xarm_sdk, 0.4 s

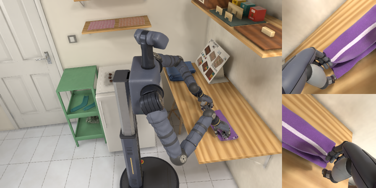R 496 -79 55, -1 -1 -100, 99 16 -1, 24, tips 15 27 124, 21 66 125, 4 67 125, -13 67 122, -28 69 109. L 453 166 56, -1 0 -100, -99 -11 1, 24, tips 15 -27 124, 21 -67 125, 4 -66 125, -13 -67 122, -28 -69 109. Base. Camera 110 -1043 1103, -9 80 -59, 100 6 -7
right.set_servo_cartesian([496.0, -79.2, 55.4, -179.2, 0.4, 99.5])
right.set_gripper_position(213)
right.move_thumb(15.0, 27.2, 124.3)
right.move_index(20.8, 65.9, 125.0)
right.move_middle(4.2, 66.7, 125.0)
right.move_ring(-12.8, 66.6, 122.0)
right.move_little(-27.6, 69.1, 109.3)
left.set_servo_cartesian([452.9, 165.8, 56.1, 179.7, 0.1, -84.0])
left.set_gripper_position(214)
left.move_thumb(15.3, -27.2, 124.1)
left.move_index(21.2, -66.6, 125.0)
left.move_middle(4.2, -66.2, 124.9)
left.move_ring(-12.5, -67.0, 121.8)
left.move_little(-27.9, -69.0, 109.1)
base.move(0.0, 0.0, 0.0)

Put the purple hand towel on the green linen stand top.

right.set_servo_cartesian([481.1, -81.8, 60.3, -179.2, 0.4, 99.5])
right.set_gripper_position(212)
right.move_thumb(15.0, 26.7, 124.3)
right.move_index(20.9, 65.8, 125.0)
right.move_middle(4.2, 66.6, 125.1)
right.move_ring(-12.7, 66.6, 122.0)
right.move_little(-27.6, 69.3, 109.4)
left.set_servo_cartesian([438.0, 163.2, 61.1, 179.7, 0.1, -84.0])
left.set_gripper_position(217)
left.move_thumb(15.3, -27.3, 124.1)
left.move_index(21.2, -66.5, 125.0)
left.move_middle(3.9, -66.5, 124.8)
left.move_ring(-12.6, -67.2, 121.8)
left.move_little(-28.1, -68.5, 109.3)
